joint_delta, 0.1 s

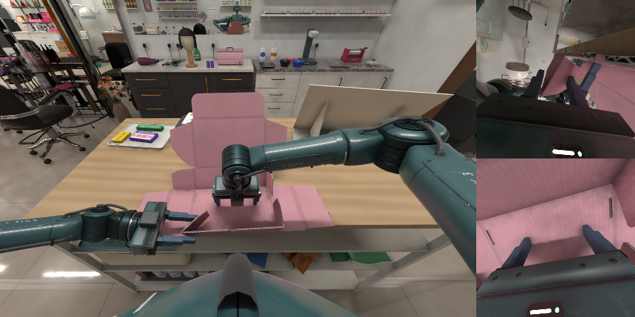R joints 87 15 -101 105 -108 79 -89, 417 4 857, 22 1 -98, 3 -100 0, 101. L joints 74 72 -116 121 0 33 -130, 315 113 888, 5 -97 -22, 100 5 2, 45. Torso joints 362. Base. Head 0 41. Camera 111 -1 1298, 75 0 -66, 0 -100 0

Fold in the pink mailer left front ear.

R490499492492492489499501 L503498499495499504508460 T499 B500500500 E499500
